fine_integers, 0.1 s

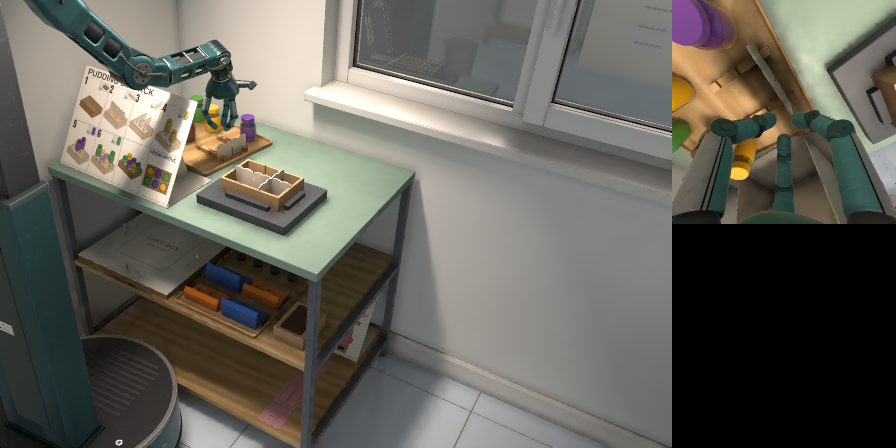R 593 -114 922, -7 2 -100, -96 -29 6, 22, tips 0 -19 152, 17 10 152, -17 10 152. Base. Camera -911 -1135 1795, 77 32 -56, 42 -90 6
59304,-11410,92184,24934,-18598,-1047,2233,0,-1950,15230,1665,961,15242,-1704,984,15213,0,0,0

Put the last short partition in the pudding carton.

59408,-11413,90775,24934,-18597,-1045,2254,0,-2016,15228,1664,988,15239,-1726,966,15209,-1,0,5
